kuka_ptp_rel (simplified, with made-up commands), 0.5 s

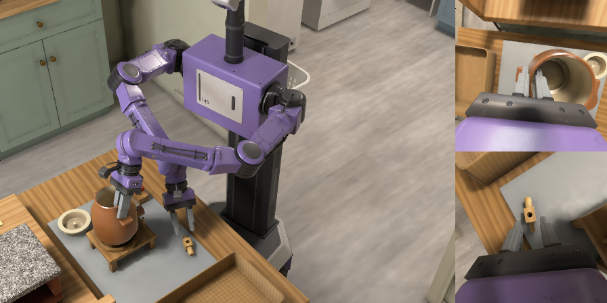R joints 105 -1 61 84 83 41 20, 518 164 67, 29 44 -85, 83 -55 0, 37. L joints 87 12 112 63 16 114 -9, 688 74 227, 46 9 -88, -23 -95 -22, 14. Torso joints 702. Base. Camera 1444 995 1498, -60 -44 -66, -60 80 2

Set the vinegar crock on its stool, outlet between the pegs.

R: PTP_REL {A1 0.03, A2 0.01, A3 -0.01, A4 0.06, A5 -0.04, A6 -0.01, A7 0.07}
L: PTP_REL {A1 -2.82, A2 0.45, A3 0.14, A4 0.56, A5 0.35, A6 -2.14, A7 1.54}
L: GRIP(0.2)
